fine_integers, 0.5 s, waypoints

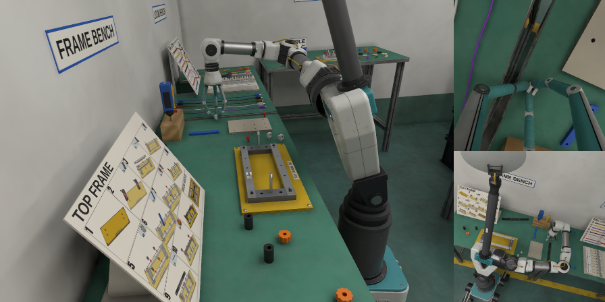R 542 -459 15, 0 0 -100, -1 100 0, 4, tips 0 -7 199, 8 4 200, -9 4 200. Base. Camera 344 847 510, 11 -88 -46, -99 -9 -7
54200,-45925,1495,-235,31400,-7,443,0,-683,19900,836,426,20001,-865,423,19976,0,0,0

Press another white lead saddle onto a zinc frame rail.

53390,-44132,5409,-1977,31340,26,0,0,-120,19699,-297,-115,19600,254,-67,19582,3,-11,-1
